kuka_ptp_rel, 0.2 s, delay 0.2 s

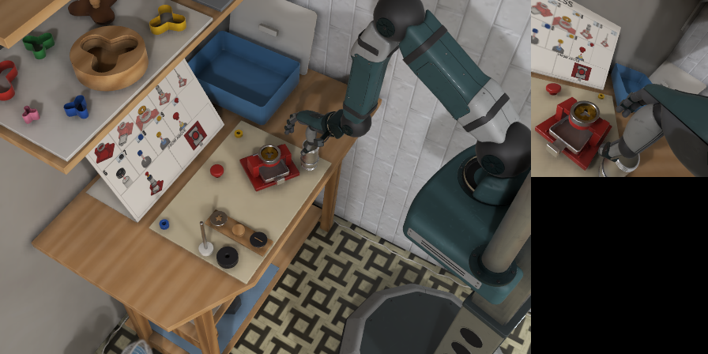R joints -5 52 125 -46 23, 560 71 126, 21 26 -94, 96 -23 15, 64, tips 15 9 125, 21 87 126, 4 88 125. Torso joints 791. Base. Camera -164 872 1426, 43 -40 -81, -69 -72 -1

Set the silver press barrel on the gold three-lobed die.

PTP_REL {A1 2.49, A2 3.26, A3 2.57, A4 -8.71, A5 11.19}
GRIP(64.5)
SET_thumb({thumb_x 0.0, thumb_y -5.9, thumb_z 0.0})
SET_index({index_x -0.2, index_y 3.8, index_z 0.0})
SET_middle({middle_x 0.0, middle_y 2.5, middle_z 0.0})
